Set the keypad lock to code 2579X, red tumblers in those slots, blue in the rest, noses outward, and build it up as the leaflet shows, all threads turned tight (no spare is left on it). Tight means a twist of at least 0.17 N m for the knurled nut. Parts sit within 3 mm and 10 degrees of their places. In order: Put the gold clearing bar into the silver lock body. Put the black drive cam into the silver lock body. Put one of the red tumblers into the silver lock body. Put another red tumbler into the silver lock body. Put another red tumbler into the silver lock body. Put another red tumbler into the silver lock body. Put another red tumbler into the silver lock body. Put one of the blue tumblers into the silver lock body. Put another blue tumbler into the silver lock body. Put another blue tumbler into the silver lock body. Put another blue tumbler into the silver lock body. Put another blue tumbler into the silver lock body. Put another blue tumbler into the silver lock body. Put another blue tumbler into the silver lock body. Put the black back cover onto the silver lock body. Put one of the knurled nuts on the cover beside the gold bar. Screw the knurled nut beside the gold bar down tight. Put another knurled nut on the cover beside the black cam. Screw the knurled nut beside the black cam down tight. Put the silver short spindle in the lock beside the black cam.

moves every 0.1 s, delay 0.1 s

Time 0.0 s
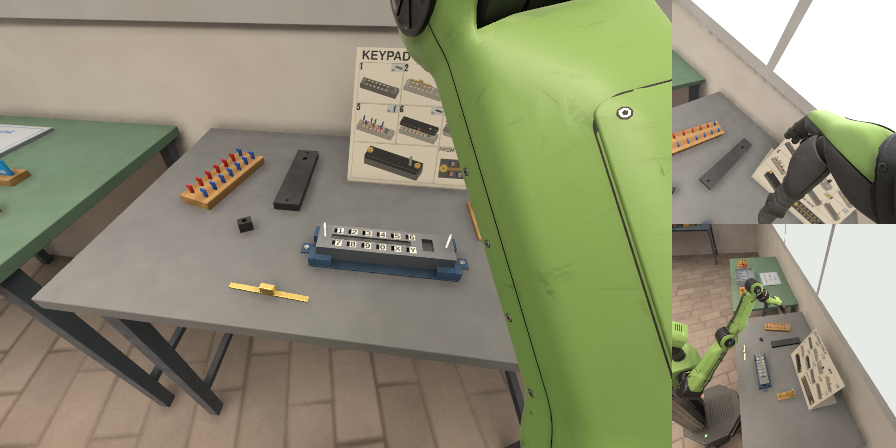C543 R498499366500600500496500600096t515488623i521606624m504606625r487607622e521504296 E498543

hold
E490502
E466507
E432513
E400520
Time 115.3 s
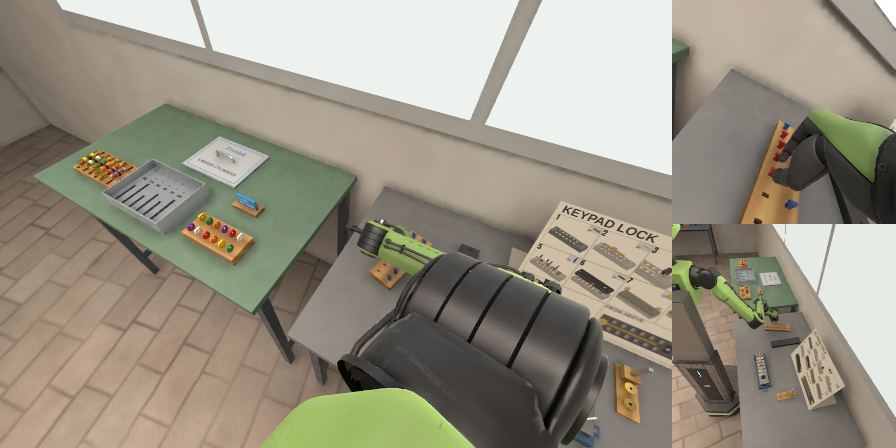C552 R543684366505600505574493567004t516533624i516560626m506544574r490540566e575619297 E454552

hold
hold
hold
R500502500
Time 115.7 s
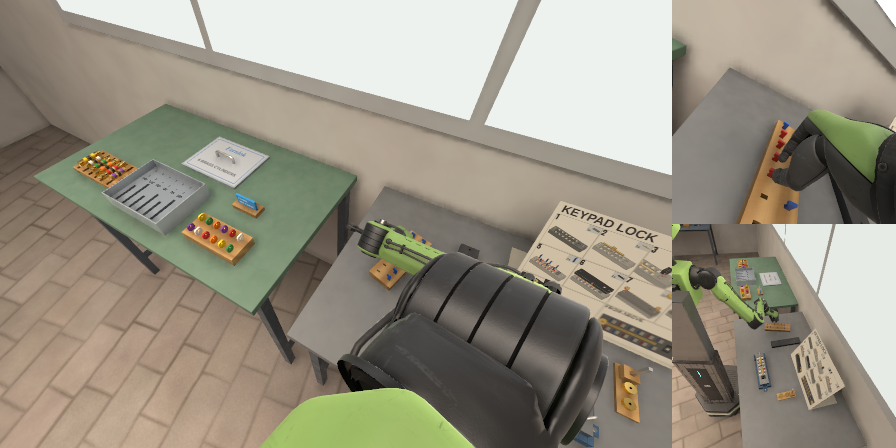C552 R544684366505600505575493566004t516533624i516560626m506544574r490540566e575619297 E454552

R500508499e500508500
R500514499e500515500
R499516500e501517500
R499510501e500512500
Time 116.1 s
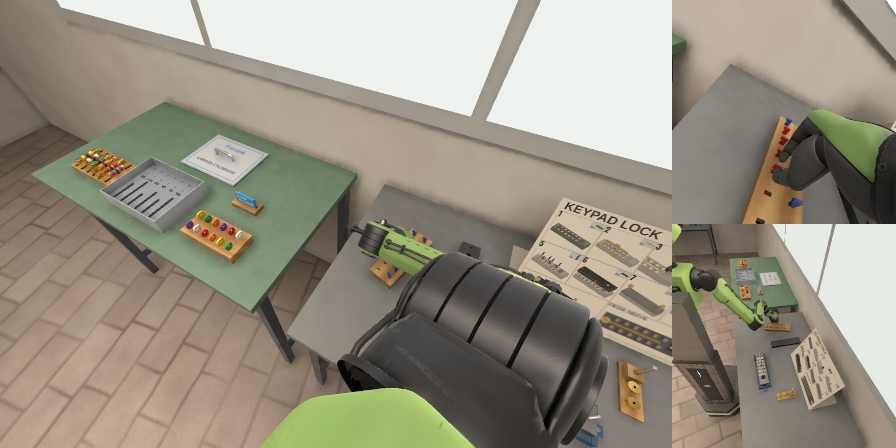C552 R544684366505600505575493566004t516533624i516560626m506544574r490540566e575618297 E454552

hold
R500500499
hold
hold
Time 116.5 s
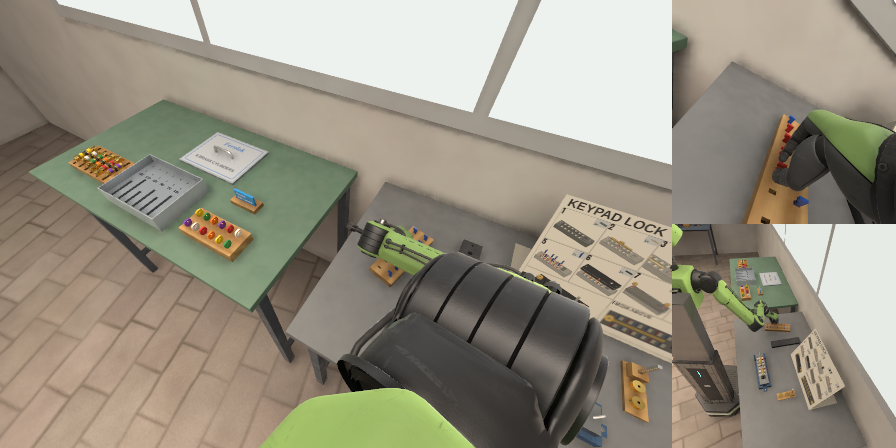C552 R543684366505600505574493566004t516533624i516560626m506544574r490540566e575619297 E454552

hold
Rt499505500i500495500
hold
Rt500505500i501494500
Rt500505500i501494500
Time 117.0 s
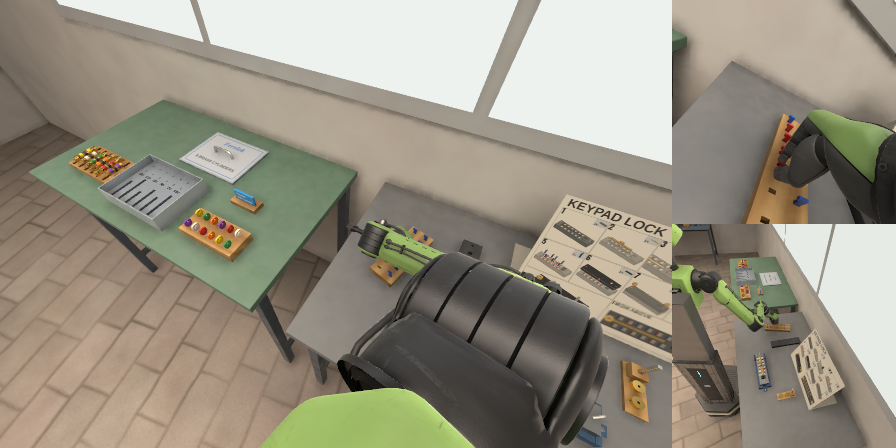C552 R543684366505600505575493566000t515537625i516556626m506544574r490540566e575619297 E454552

Rt500505500
Rt500503499i500496499
Rt501507497i501492497m500500497r500500498
Rr500500497
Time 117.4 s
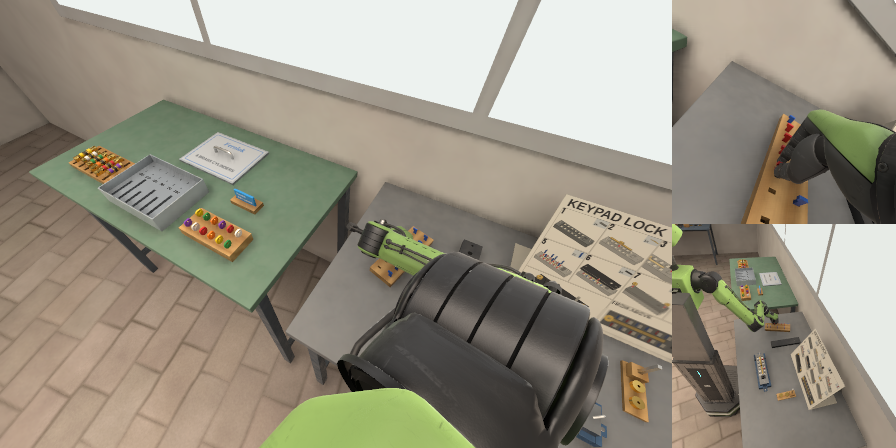C552 R543684366505600505575493566000t515539625i516554626m506544574r490540566e575619297 E454552

Rt501510497i501490497m500500497r500500497
Rm500500497r500500497
Ri502490497m500500497r500500497
hold
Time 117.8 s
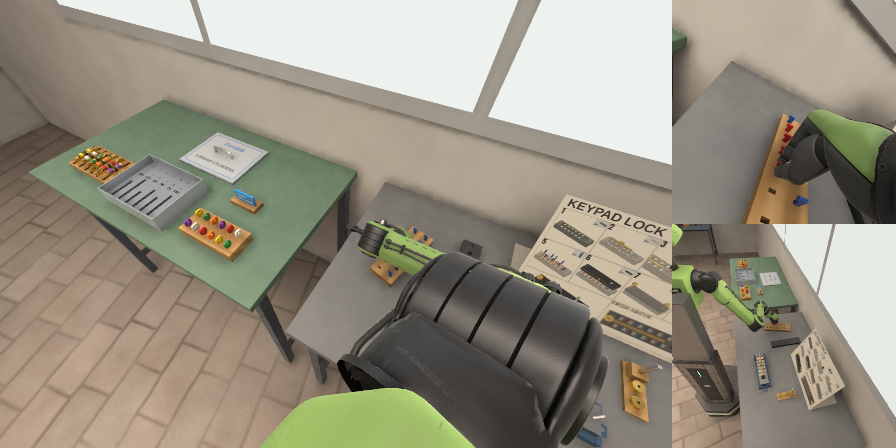C552 R543684366505600505575493566000t515539625i516553626m506544570r490540562e575619297 E454552

Rm500500497r500500497
R500497500
R500491500i501491497m500500497r500501498e500491500
R500483500e500482500
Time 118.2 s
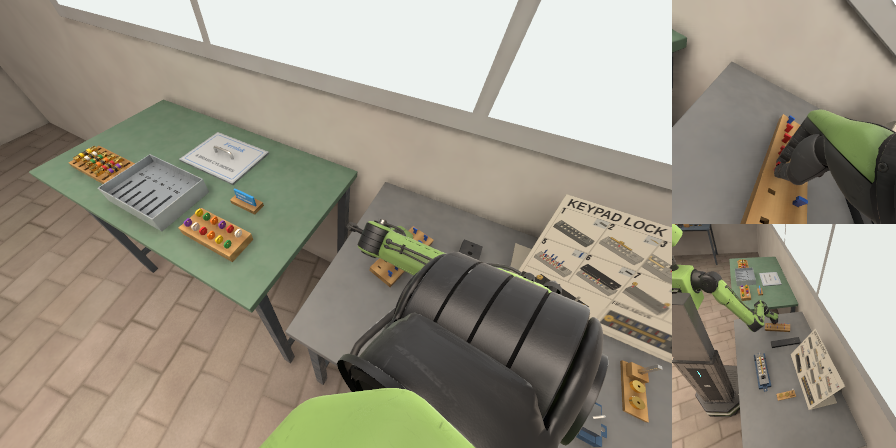C552 R543684366505600505574493566000t515539625i517553626m506544566r490540559e575619297 E454552

R500477500e500477500
R500478500t502509497r500501499e500479500
R500484500e500484500
hold
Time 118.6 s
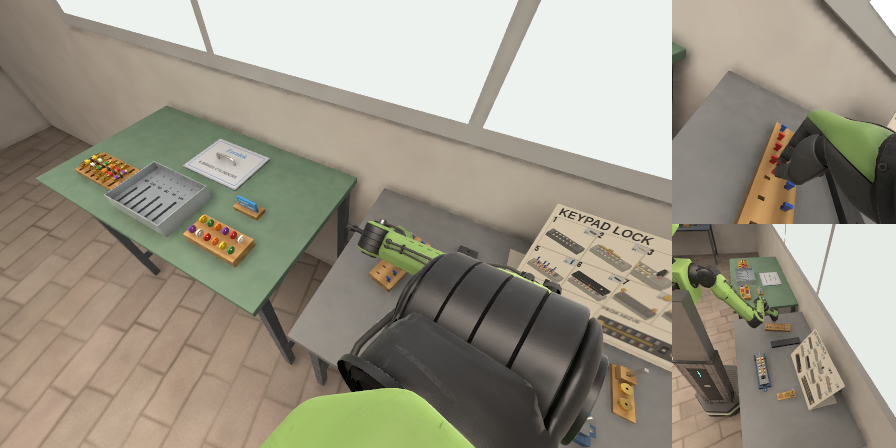C552 R543684366505600505574493566000t515539625i517553626m506544565r490542557e575620298 E454552

hold
hold
hold
R500499500500499500500
R501498502501496500500
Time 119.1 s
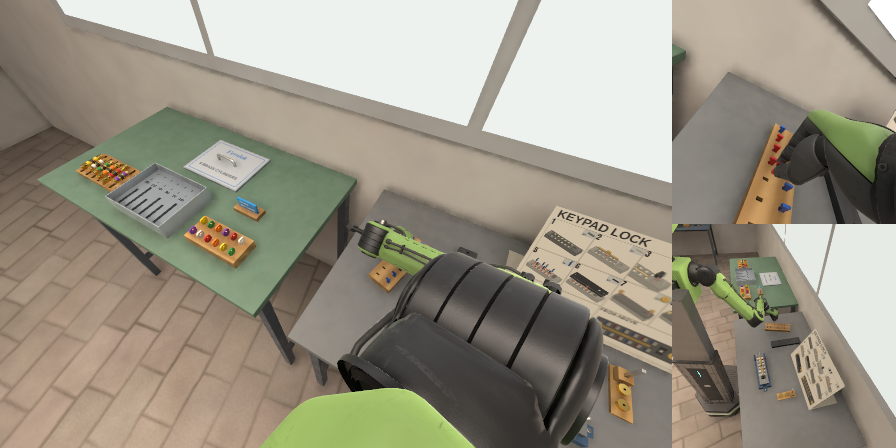C552 R543684366505600505575493566000t515539625i517553626m506544565r490542557e575619297 E454552

R502496505501492499500
R502494508502488499500
R502492510503484499500
R500492510502482499500
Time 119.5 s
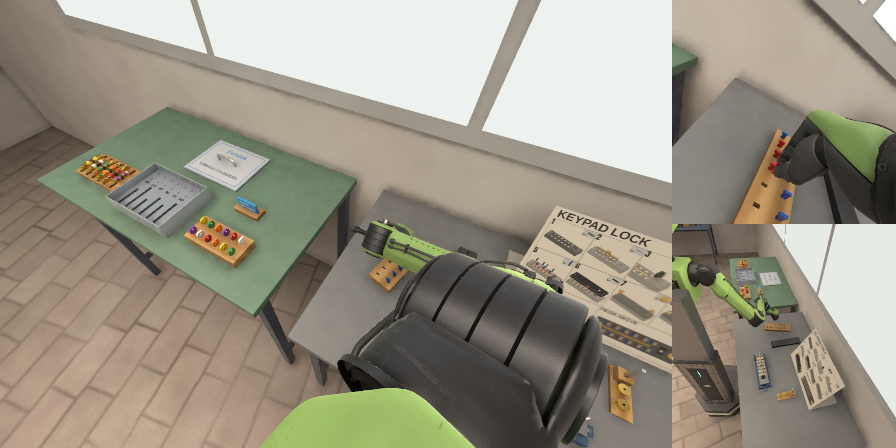C552 R544683368506600507567491574000t515539625i517553626m506544565r490542557e578616298 E454552

R499492508502482498500
R497493506502482498500
R495493505501481499500
R494494503501481499500
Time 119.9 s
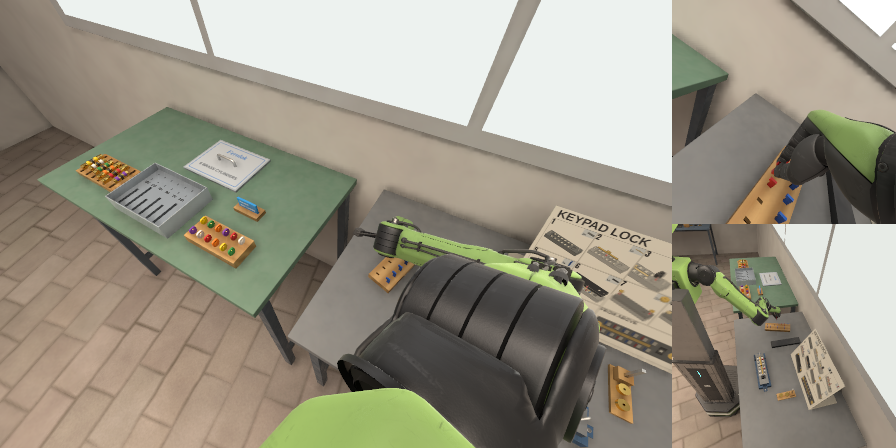C552 R544679372505599511545487588000t515539625i517553626m506544565r490542557e584609300 E454552

R494494502501482498500
R492495500500482498500
R491496499500482499500
R491496497500482499500
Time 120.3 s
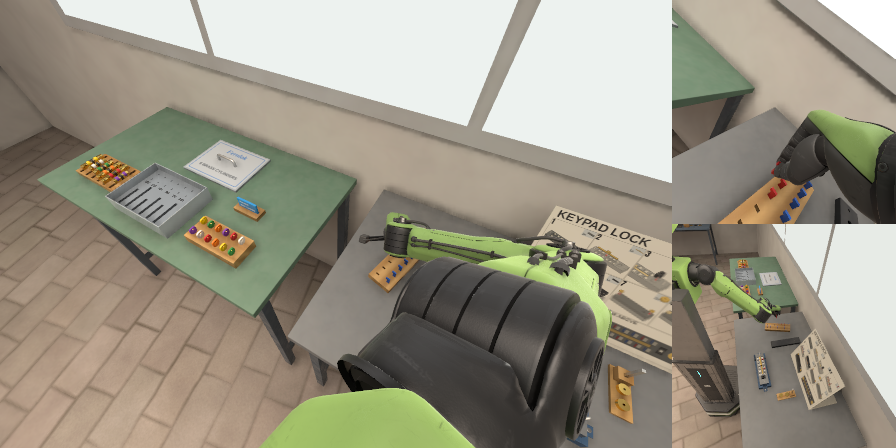C552 R541677373505599514519486597000t515539625i517553626m506544565r490542557e589602302 E454552

R490496495500482499500
R490497494499482498500
R490498493499481498500
R489498491499481499500
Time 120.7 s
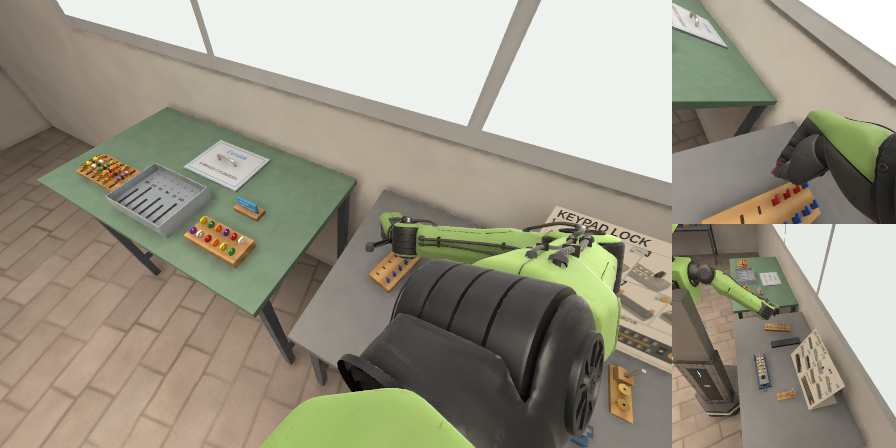C552 R537676372503599514493486599000t515539625i517553626m506544565r490542557e592595305 E454552

R489498490499482499500
R489498489499482499500
R489499487498482500500
R490499486498482500500
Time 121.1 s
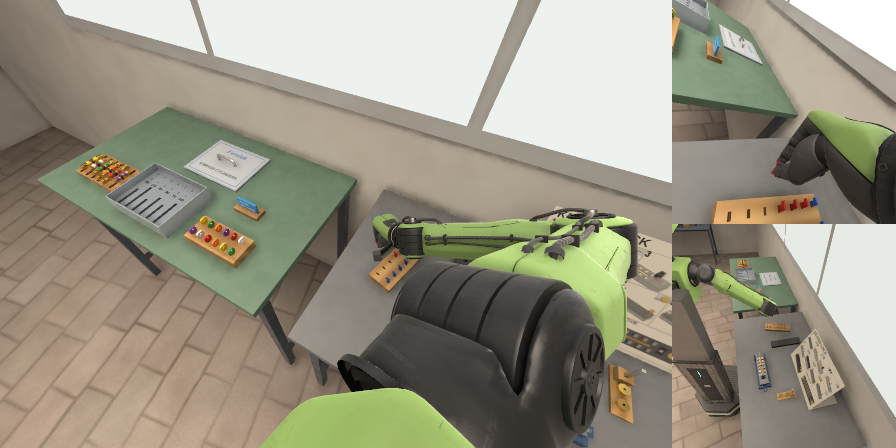C552 R532675368501599513466488593000t515539625i517553626m506544565r490542557e594589307 E454552

R490499485498482500500
R490499484498482500500
R491500483498481500500
R491500482498481500500
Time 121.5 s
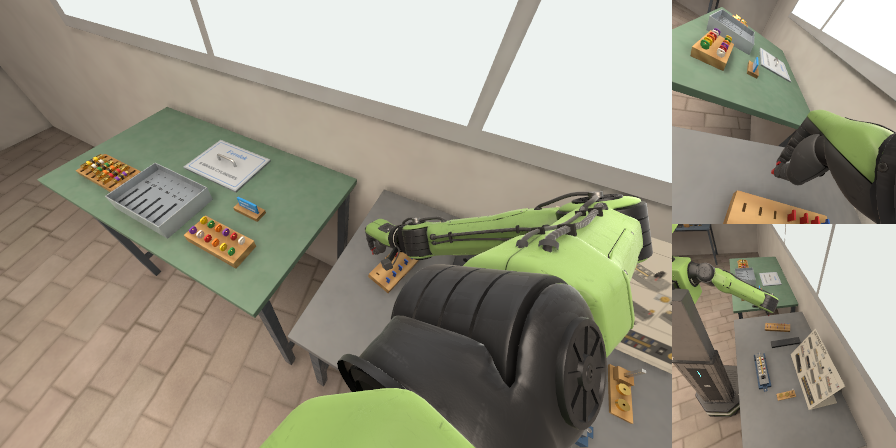C552 R528675361499599510443491581000t515539625i517553626m506544565r490542557e595583310 E454552

R492499481498482500500
R492499480497482501500
R493499480497483502500
R495499484498486501500
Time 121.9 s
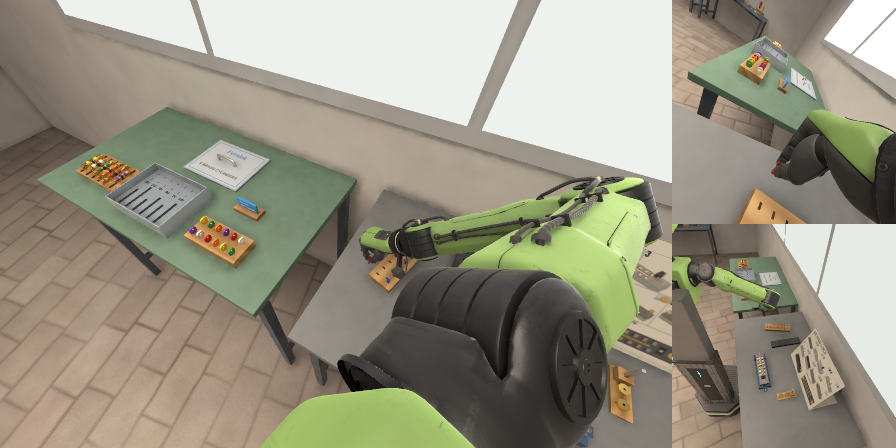C552 R524674353496600507423493563000t515539625i517553626m506544565r490542557e594578313 E454552

R497499488499489501500
R498499493
R500500497499498500500
hold
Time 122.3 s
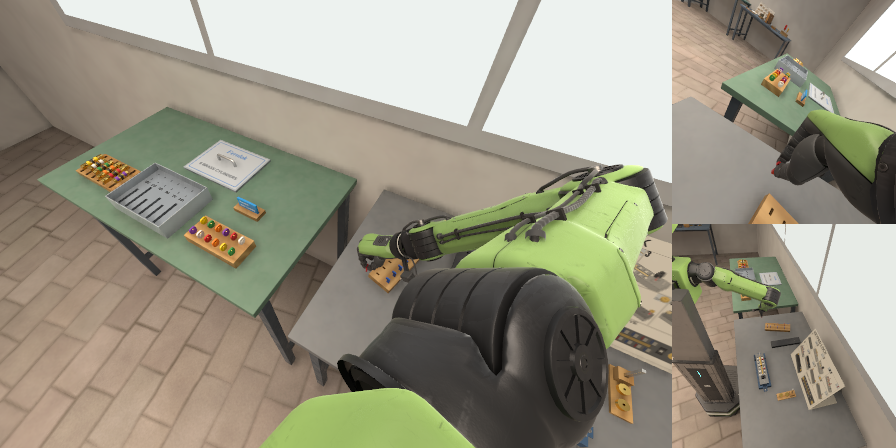C552 R523674348494600504414492550000t515539625i517553626m506544565r490542557e594576315 E454552

hold
B499500500
B494500499
B485500499
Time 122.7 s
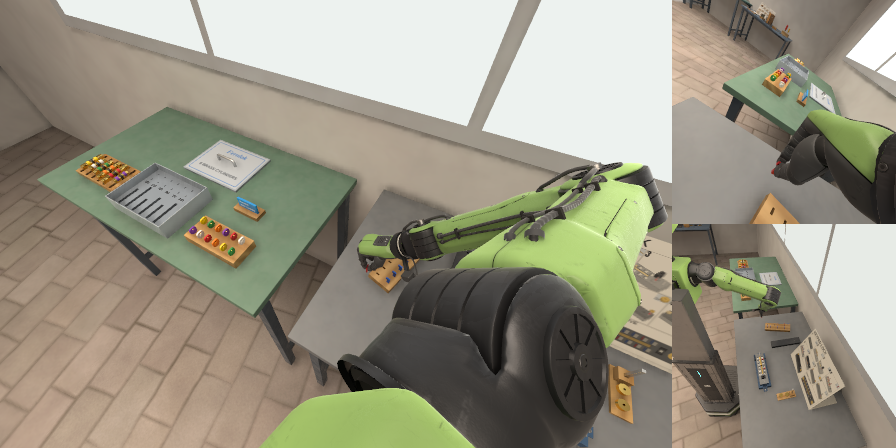C552 R523674347494600503414493550000t515539625i517553626m506544565r490542557e594575315 E454552

B474500498
B464500496
B454500495
B446500495
